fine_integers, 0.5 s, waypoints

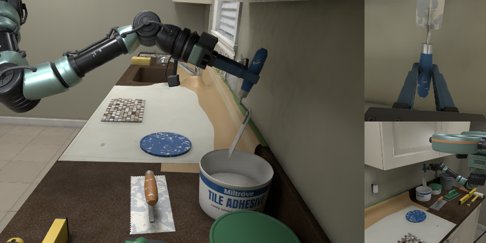R 682 -210 338, 93 -16 -32, 19 98 6, 24. Camera 513 -819 467, 4 93 -37, 100 -2 6
68223,-21028,33770,2253,18870,-742,2428

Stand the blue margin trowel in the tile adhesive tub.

73290,-20373,33759,1139,17927,-885,37
